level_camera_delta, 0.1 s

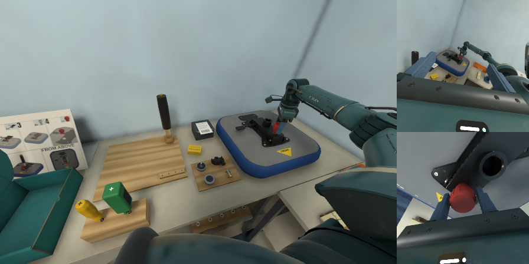R 401 403 530, 0 100 -1, 34 1 94, 55. L -316 -11 166, 82 7 57, 57 -15 -80, 110. Base. Head -21 39. Camera 570, 0 63 78, 100 0 0

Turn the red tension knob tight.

R500500500500442500500 L500500500 B500500500
